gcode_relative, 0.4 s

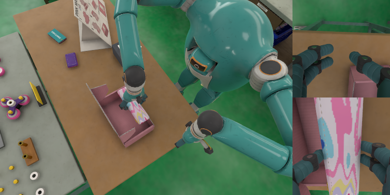R 508 4 933, 5 -1 -100, -100 -3 -5, 51, tips 0 -34 145, 12 35 147, -12 35 147. L 415 259 955, 8 -1 -100, 100 0 8, 24, tips 0 21 145, 12 -20 146, -12 -20 147. Base. Camera 653 271 1678, -26 -32 -91, -84 54 5

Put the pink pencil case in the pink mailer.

T1 G91 G1 X18.8 Y1.3 Z-34.5 A0.2 B1.9 C0.0 S36.8
T2 G91 G1 X0.0 Y0.0 Z0.0 A0.0 B0.0 C0.0 S24.5
